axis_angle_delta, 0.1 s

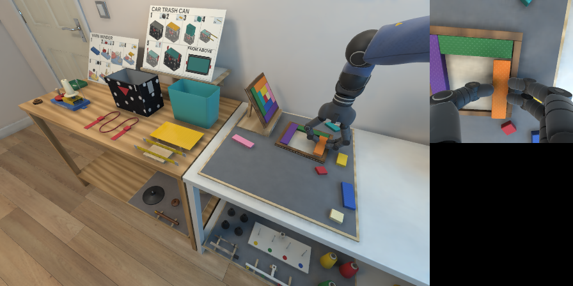R 802 -178 34, -4 0 -100, -24 -97 1, 23, tips 0 -25 159, 15 20 161, -15 20 160. Base. Camera 135 25 528, 70 26 -66, 35 -94 0

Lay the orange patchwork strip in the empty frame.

position: 0.2 -0.2 -0.3; rotation: -0.25 -0.97 -0.07 0.3; gripper: 0.9; thumb: 0.0 0.8 -0.4; index: 0.0 -0.6 -0.3; middle: 0.0 -0.6 -0.3
base: 0.0 0.0 0.0
